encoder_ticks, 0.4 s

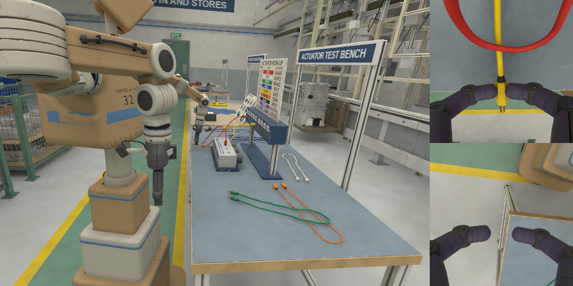R joints 113 61 -109 130 -84 8 51, 297 -355 240, 1 0 -100, -29 96 -1, 22, tips 0 -20 130, 0 19 131. L joints 42 73 -77 48 -64 11 169, 187 666 26, -13 -3 -99, 25 -97 0, 7, tips 0 12 129, 0 -12 130. Torso joints 595. Base. Camera 470 -829 550, -10 94 -32, 99 12 5
3331,2737,810,3522,1095,2144,2626,22,0,-20,130,0,19,131,2531,2884,1167,2591,1325,2174,3974,7,0,12,129,0,-12,130,595,0,0,2048

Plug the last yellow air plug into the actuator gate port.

3331,2735,810,3522,1095,2144,2628,22,0,-20,130,0,19,131,2531,2884,1167,2589,1325,2175,3973,0,0,7,126,0,-3,125,595,-5,62,2048
